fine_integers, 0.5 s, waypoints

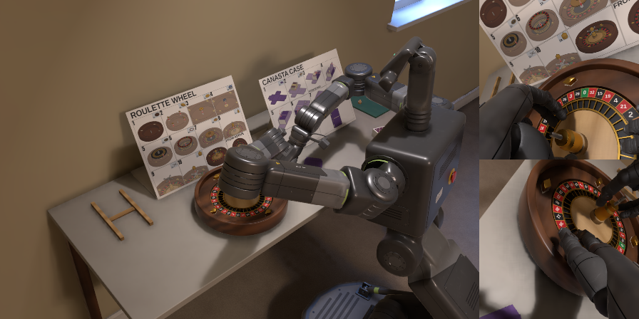R 388 28 820, -6 -15 -99, 38 91 -16, 29, tips 55 104 74, 28 142 96, 3 152 102, -18 145 97, -40 123 85. L 467 184 872, 0 1 -100, -99 -14 0, 44, tips 15 -17 124, 24 -76 125, 6 -76 125, -10 -40 66, -21 -38 59. Base. Camera -211 1104 1824, 48 -64 -60, -80 -60 1
38752,2819,82027,-6044,-30415,2469,2880,5527,10356,7418,2779,14223,9637,269,15248,10182,-1794,14463,9702,-3985,12276,8525,46665,18421,87159,-23689,20546,96,4398,1518,-1735,12419,2394,-7633,12544,608,-7633,12511,-1027,-4024,6583,-2139,-3843,5911,0,0,0

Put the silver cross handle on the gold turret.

38679,1101,86616,-7442,-29872,2374,2936,5576,10381,7434,2699,14281,9738,372,15254,10129,-1791,14464,9697,-3983,12284,8517,46266,22619,92273,-25212,18846,-861,4382,1567,-1725,12418,2392,-7697,12541,590,-7671,12519,-1040,-4048,6515,-2080,-3859,5885,-15,-22,-2
